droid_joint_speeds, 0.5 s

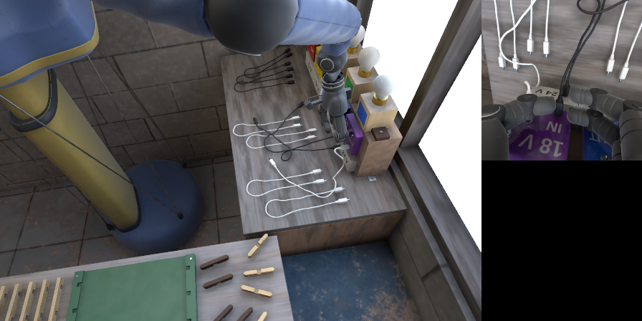R joints 87 54 -120 93 -62 -15 50, 737 -518 893, 7 -19 -98, 19 97 -18, 15, tips 0 -19 158, 15 18 160, -15 18 160. Torso joints 908. Camera 296 -1047 1683, 14 57 -81, 93 -36 -10

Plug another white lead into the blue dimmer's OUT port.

[-0.04, -0.17, 0.01, 0.05, -0.06, 0.07, 0.12, 0.90, 0.000, 0.000, 0.000, 0.000, 0.000, 0.000, 0.000, 0.000, 0.000, -0.004]
